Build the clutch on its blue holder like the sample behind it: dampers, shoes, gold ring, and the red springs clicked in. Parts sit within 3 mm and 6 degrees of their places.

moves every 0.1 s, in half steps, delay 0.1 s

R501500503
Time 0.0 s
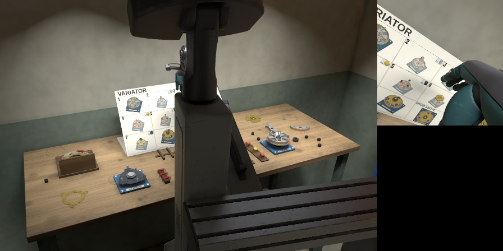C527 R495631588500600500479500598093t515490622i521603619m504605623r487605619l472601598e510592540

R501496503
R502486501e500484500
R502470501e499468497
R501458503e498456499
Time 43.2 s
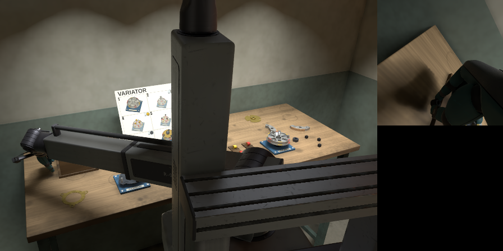C527 R364691535523597511458500591000t514539622i516562622m507535583r492530572l484531563e390639495

R522406503498510499500m500498496r500499496l500500497
R535412502500514500500t501510497m500499496r500499496
R551434503500518500500t502512496i501492498m500499496r500499496l500501499
R567468500500524500500t502514495i501490498m500499496r500500496l500500498
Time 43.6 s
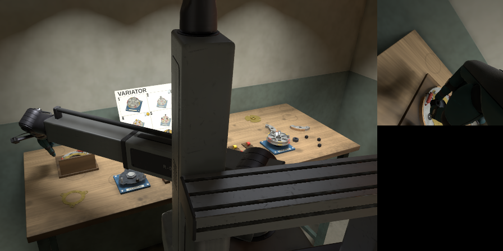C527 R372673535524597508468500595000t514539623i516562622m506534579r492528568l483531559e395623495

R583490496500528500500t502514494i502488497m500499496
R597498492501528498500t502515494i502486497m500499496r500500497
R604500488499528497500t502516493i502484496m501499496r500500497
R604502482498526499500m501499496
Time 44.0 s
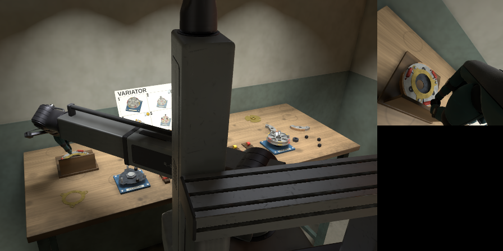C527 R392671533525597503489500599000t514539622i516561622m507533575r492528566l483531557e408622493

R603500477501524498500m500499496
R606500476499522497500i502487496m500500496r500501498
R604504476499522497500
R602512475501520498500
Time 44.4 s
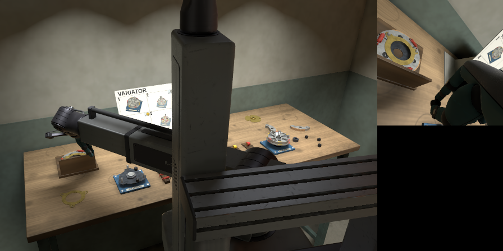C527 R415671527525597498506500600000t514539622i516561622m507533570r492529564l483531557e426622488

R597526478499518497500
R588542479498516499500
R568550483498512499500
R541548490501508498500
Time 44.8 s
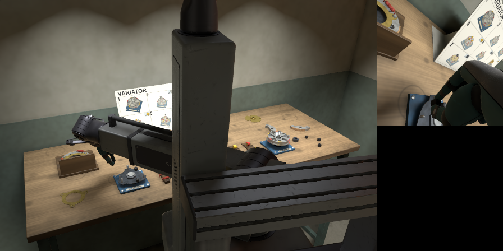C527 R434680522525597495518501598000t514539622i516562622m507533570r492529564l483531557e441629483

R516534496
R504516501t503514495i502487497l501500500
R501504503498500499500t502509497i501492498
Rt502507498i501493499m500500501l501500501
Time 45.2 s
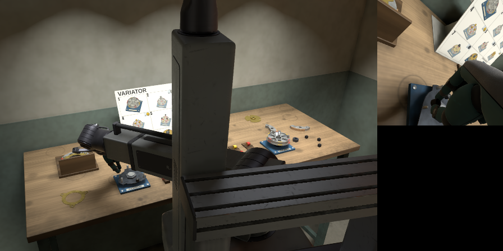C527 R435684521525597495519500598000t514539622i516562622m507533570r492529564l483531557e442633483

Rm500500502r499500500l501500502
R502504501m500500503l501500503
R505512497t501509497
R506516495
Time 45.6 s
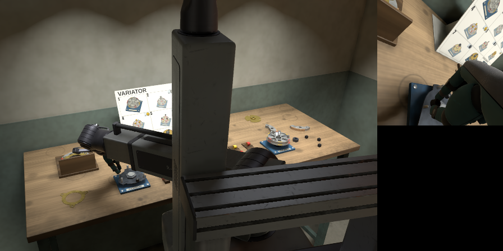C527 R436686521525597495519500598000t514538623i516562622m507533572r492529566l483530558e442634483

R504514499
R501510503
R501510503
R501508503m500500501r500501500l501501502
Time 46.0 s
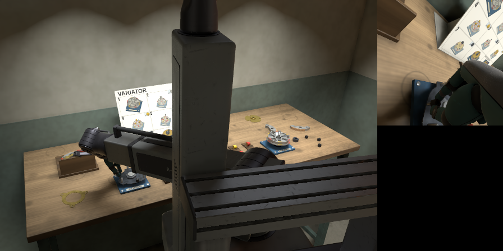C527 R436688520525597495519500598000t514538623i516562622m507533573r492529566l483530558e443636482

hold
hold
hold
R502504501
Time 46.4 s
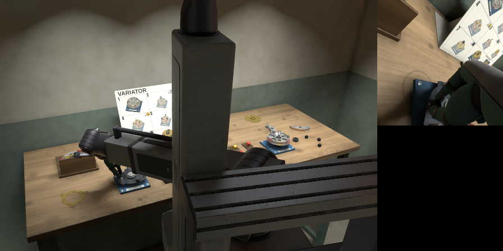C527 R436689520525597495519500598000t514538623i516562622m507533573r492530567l483531559e443636482

R502510501
R501510503
R501508503t501506498i501495499
Rt500502499i500498500r500500499l500500501
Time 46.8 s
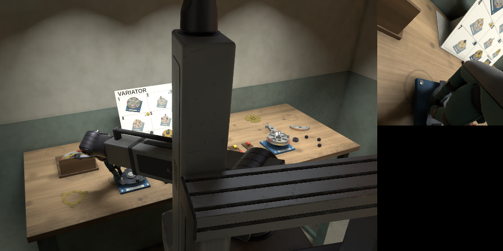C527 R436691520525597495519500598000t514538623i516562622m507533573r492530567l483531559e443638482

Rt500499500i500501500r500500499l500500499
Rr499500500l501500500
Ri500501500r499500500l501500500
Rt500499500i500501500r500500501l500500501
